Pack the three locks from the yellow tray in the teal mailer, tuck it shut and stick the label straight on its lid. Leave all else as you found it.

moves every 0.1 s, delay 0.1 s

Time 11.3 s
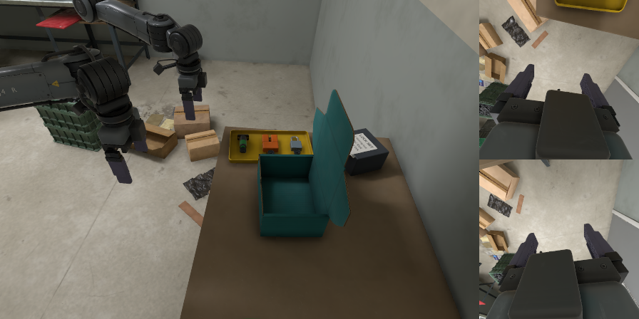C545 R436622368500600500488500401094e359567351 L462635442500600500488500401094e387571492

hold
R501500500
R504499498497500498500
R508497495494500496500
R513495492491500493500
R519493491488500489500e507494479
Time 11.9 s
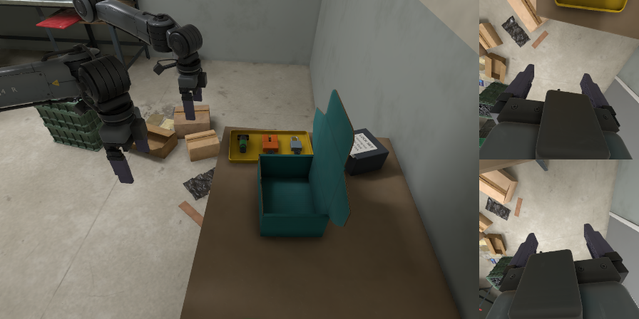C545 R437622368502600497488497401094e360567349 L462635442500600500488500401094e387571492

R522491491487500486500e508491474
R523489492487500483500e510488470
R523487495489499480500e511484467
R520488499492498478500e510481466
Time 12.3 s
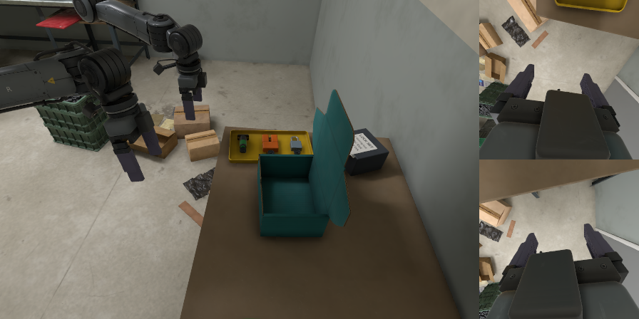C545 R447618363523594476486479403094e364563337 L462634442500600500488500401094e387571492

R514490503496497478500e508479465
R507492506500495479500e506476466
R498495508504494481500e504474466
R490499508508494485500e503472468
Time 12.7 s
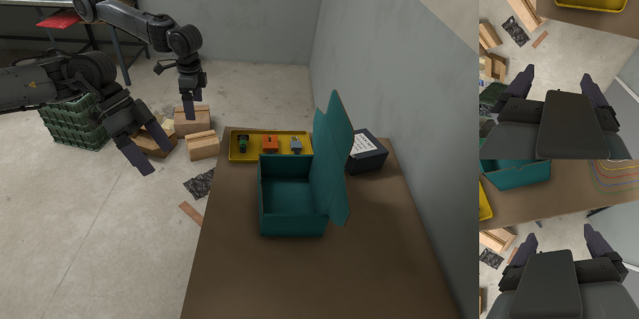C545 R454613364553580471483477404094e369553321 L462635442500600500488500401094e387571492

R485502507510495489500e502472471
R482504505511496493500e501474476
R480504503510497496500e500477480
R481504502509497497500e499481484
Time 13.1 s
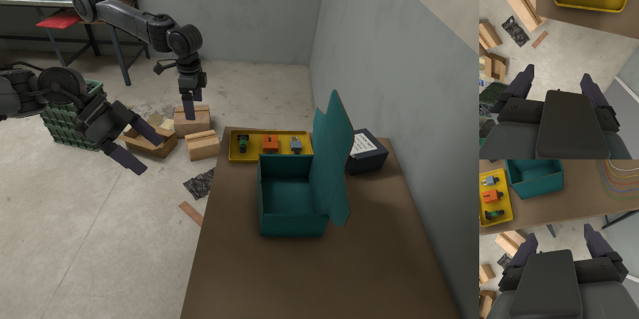C545 R448614367569571486487493401094e370542309 L462634442500600500488500401094e387571492

R486503501507498499500e499486489
R492502500504499500500e500492494
hold
R500500500
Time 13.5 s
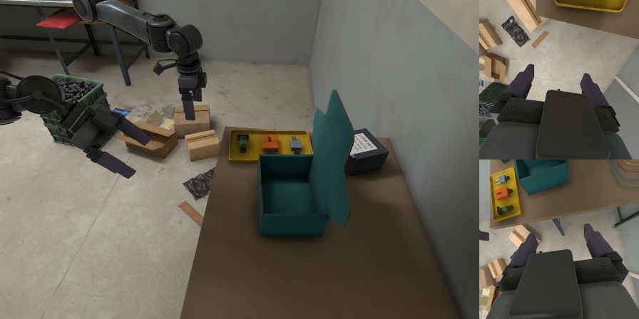C545 R441615368571571495490503401094e370536304 L462635442500600500488500401094e387571492

hold
hold
L501499500
L505496497500500498500
R500500500 L513490493500500494500
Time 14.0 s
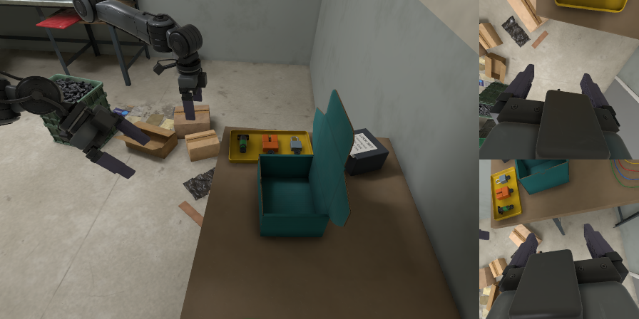C545 R441615368571571495490504401094e370535304 L462634442500600500488500401094e387571492

L522484489500500490500
L528477485500500487500
L531471480499500484500e527495515
L531467476497501482500e531493518
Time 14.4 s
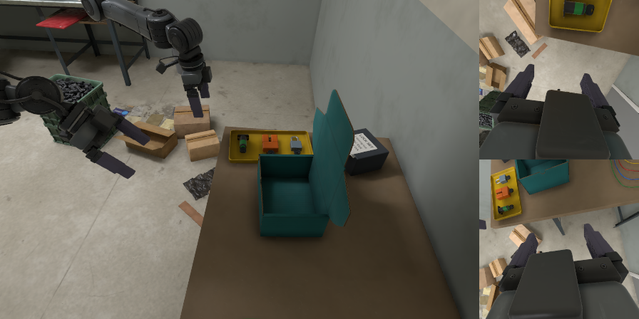C545 R441615368571571495490504401094e370536304 L471627437514599500489502401094e393570495

L528465474495502482500e535491520
L522466473494502482500e537488522
L516469474493503483500e538483525
L507474478492504485500e539479527
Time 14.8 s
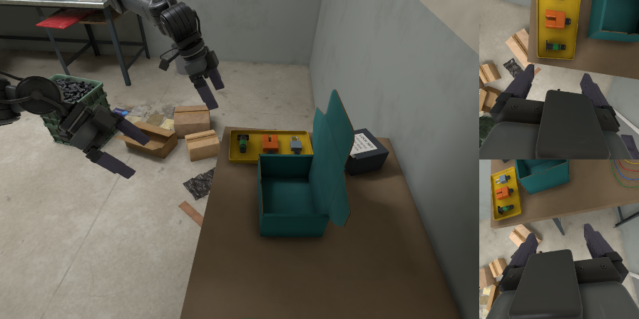C545 R441615368571571495490504401094e370535304 L483612426541591494487499401094e409566504

L499481485492504488500e538476529
L493491494492504492500e535473529
L488500504493504496500e532470529
L485507515495502499500e528468529
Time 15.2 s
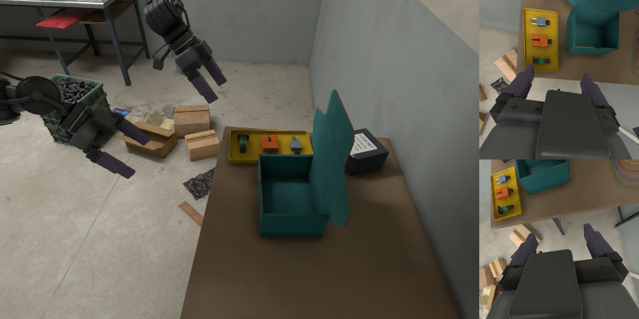C545 R441615368571571495490504401094e370535304 L484604419556581482481492402094e426555516

L483512524496501502500e524467528
L482515532497499505500e519468527
L484516538499497507500e514470525
L485516539500496508500e511472522
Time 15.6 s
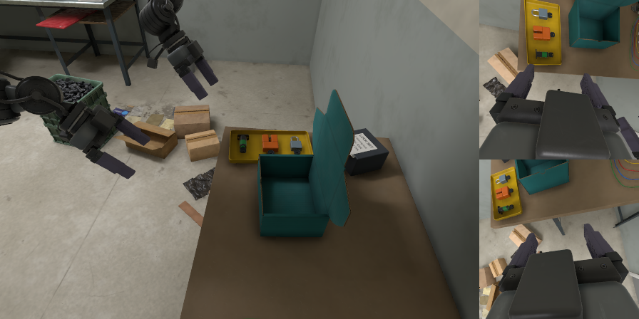C545 R441615368571571495490504401094e370535304 L476608429555580475480484403094e438540529

L486514538500495507500e508475519
L488511535501495506500e505479516
L490509529501495506500e503484511
L493506520501496505500e502489507
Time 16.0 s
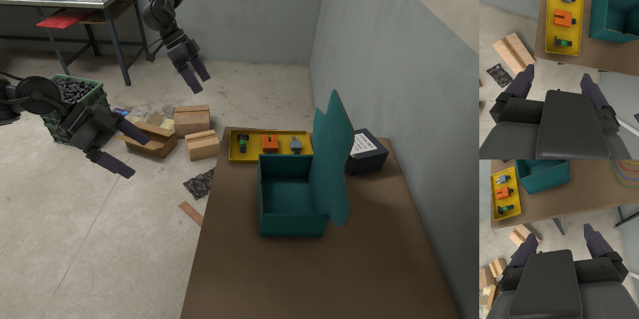C545 R441615368571571495490504401094e370535304 L470614446548585479488483402094e441529538

L497503511e501494504
L499501504
hold
hold
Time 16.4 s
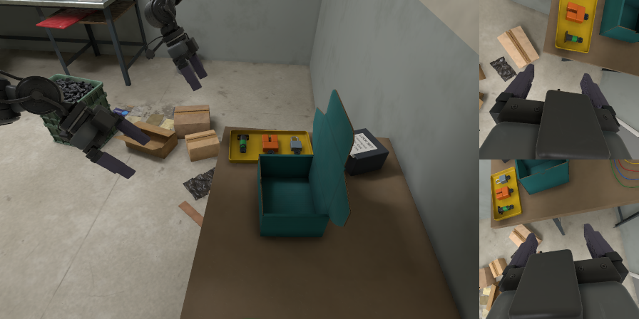C545 R441615368571571495490503401094e370535304 L468616452545587481492483402094e442525540

B500500499
B503495492
B507488479
L501500497 B511479464
B515471451
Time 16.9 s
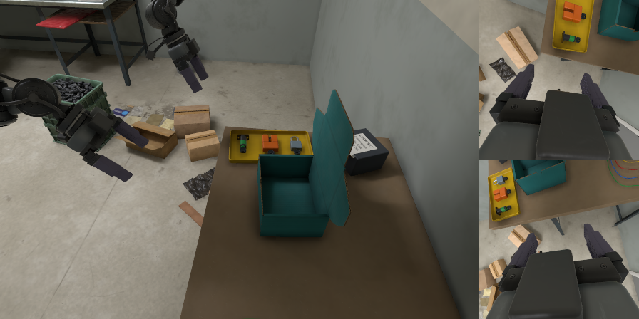C545 R440615366570571494488504401094e367535301 L469616449545587481491483402094e446525535

B518465441
B519461434
B520459430
B520459430
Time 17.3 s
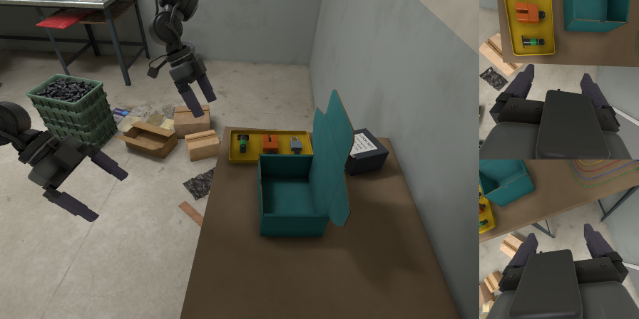C545 R432615335568571481470503405094e349535287 L476616412541587473472483405094e467526504

B519462434
B517466441
B515471451
B511478464
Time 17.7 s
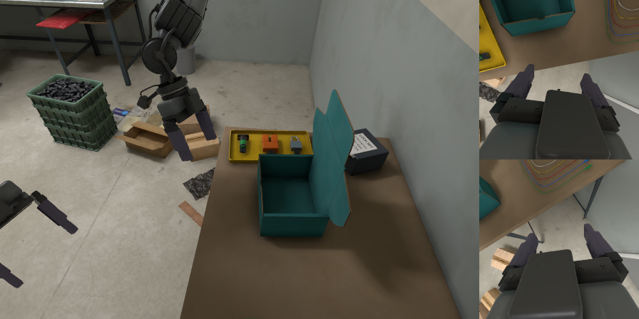C545 R416615305563571468451503413094e325535275 L474616372534587465454483413094e485526463

B507487478
hold
hold
hold
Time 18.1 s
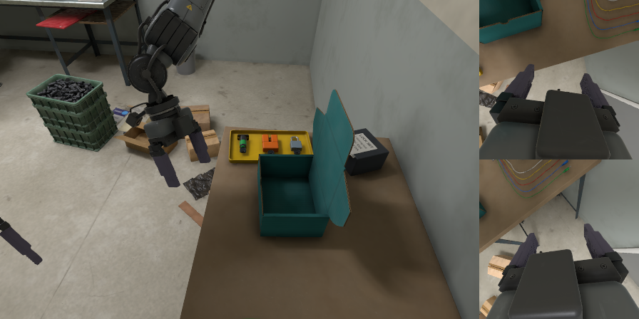C545 R408615295560571463445503417094e315535272 L471616356531587463447483417094e489526447

hold
hold
hold
hold
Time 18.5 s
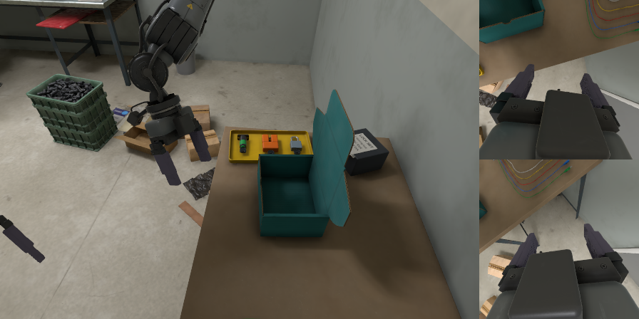C545 R408615295560571463445503417094e315535272 L472616357531587463447483417094e489526448

R500501500
R500504500e500504500 L500499500e501503501
R500508500e500508500 Le501506502
R500511500e500512500 Le501509502
R500514500e500514500 Le502511501
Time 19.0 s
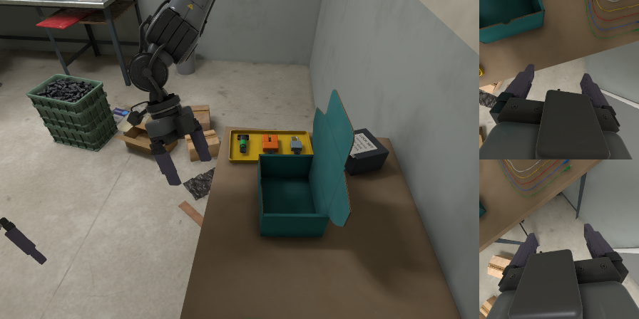C545 R408617295560571463445503417094e315537272 L472616357531587463447483417094e489527448

R500516500e500517500 Le502513501
R500518500e500518500 Le502514500
R500519500e500519500 Le502515499
R500519500e500519500 Le503515498
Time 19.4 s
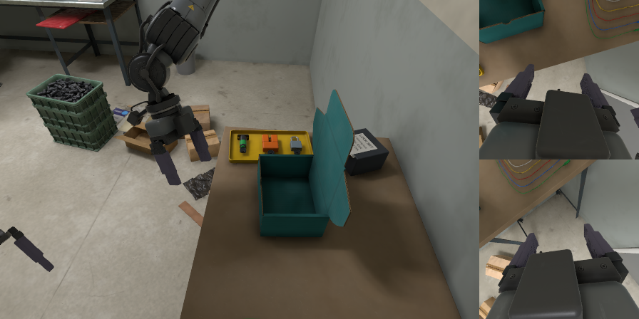C545 R408624295560571463445503417094e315544272 L472616357531587463447483417094e490532448

R500518500e500519500 Le503514497
R500516500e500517500 Le503512496
R500514500e500514500 Le502511496
R500511500e500511500 L500501500e502508496
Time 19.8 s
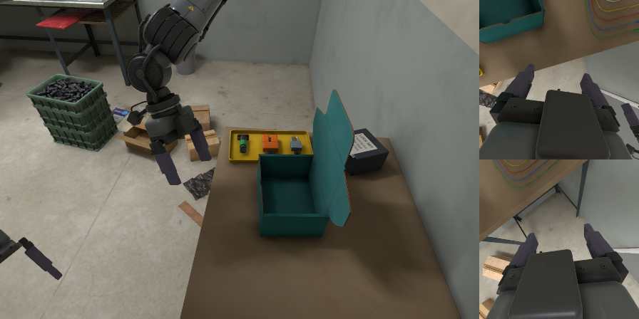C545 R408633295560571463445503417094e315553272 L472616357531587462447483417094e491538448

R500507500e500507500 Le502505497
R500503500
hold
R500501500
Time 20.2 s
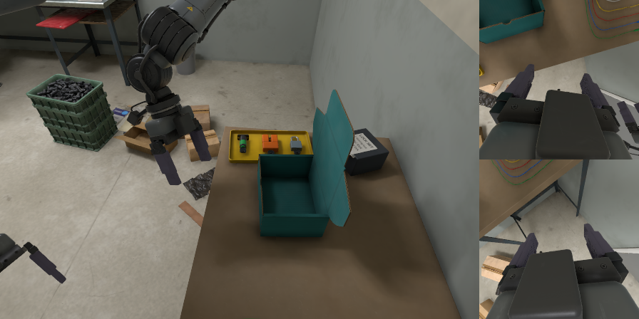C545 R408636295560571463445504417094e315556272 L472616357531587463447483417094e492541447

R500501500
hold
L500501500500500500460
L513506497501495497460
L531513492502489494460
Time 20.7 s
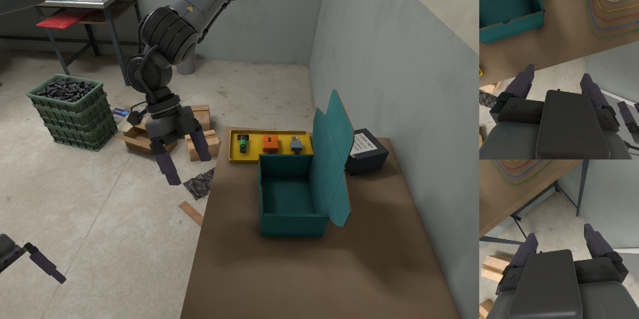C545 R408636295560571463445503417094e315556272 L472616357531587463447483417094e492541447

L541516489502486492500e495516485
L543516490502486491460e488525489
L541516491502485491466e484531491
L541517491502485491500e483528490
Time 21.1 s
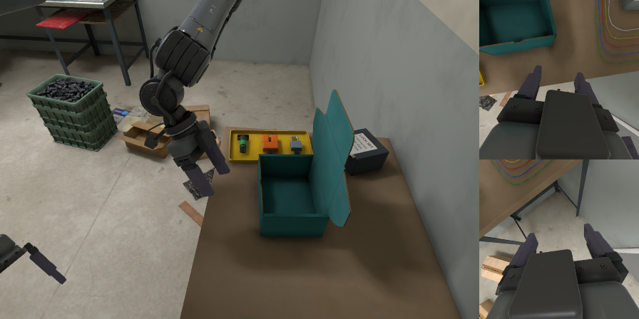C545 R409636295560571463445503417094e315556272 L485622354545585471460490409067e489548440

L542517491502485491500e486522488
L542516492502485491500e491513482
L542515492502485491500e497504474
L542515491502486491500e499498467
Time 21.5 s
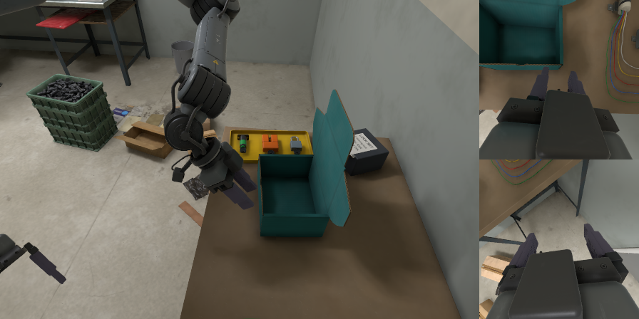C545 R408636295560571463445503417094e315556272 L506630349562578488484497401040e483557434

L529510493501490494500
L511503497
hold
hold
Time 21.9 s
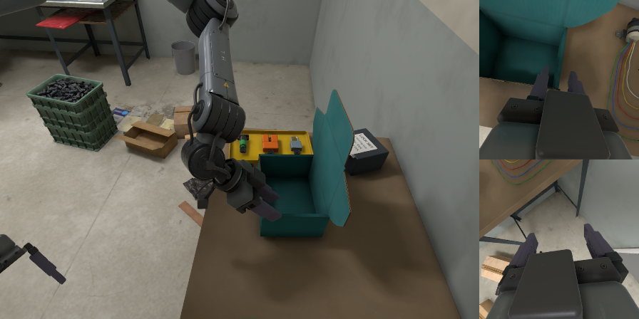C545 R408636295560571463445503417094e315556272 L518635346569572499499500400040e482557424

L511510499
L520521499
L523523500
L521521500
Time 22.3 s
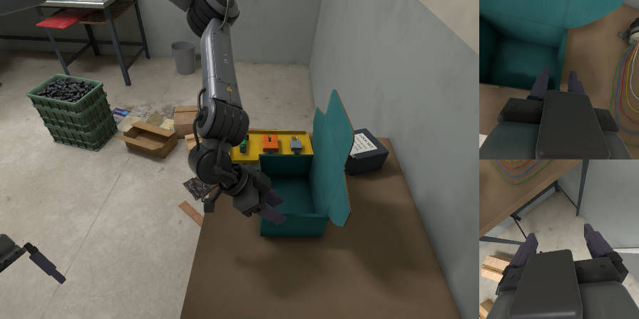C545 R408636295560571463445503417094e315556272 L523639346569572499499500400040e483556422

L519521500
L518519500
L511511499
hold
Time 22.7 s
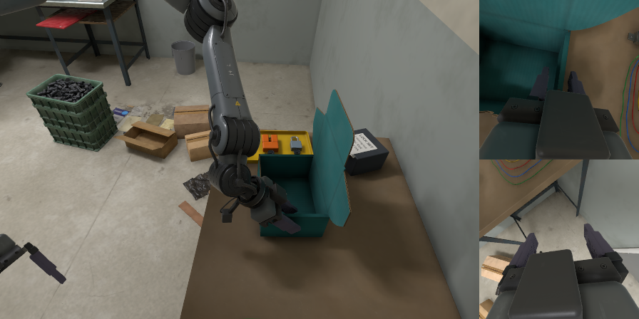C545 R408636295560571463445503417094e315556272 L531649346569572499499500400040e481556417

hold
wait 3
L500500500500500500496
hold
L500500500500500500496
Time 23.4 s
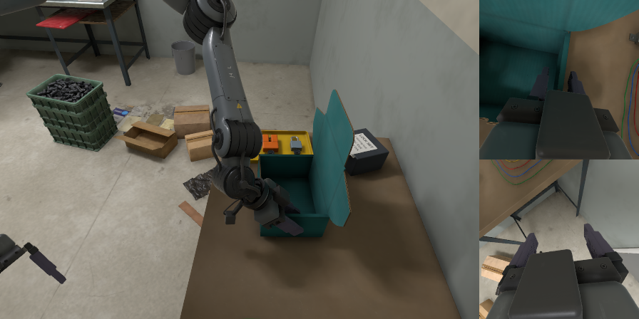C545 R408636295560571463445503417094e315556272 L532649346569572499499500400040e481556416

hold
L500500500500500500496
hold
L500500500500500500496
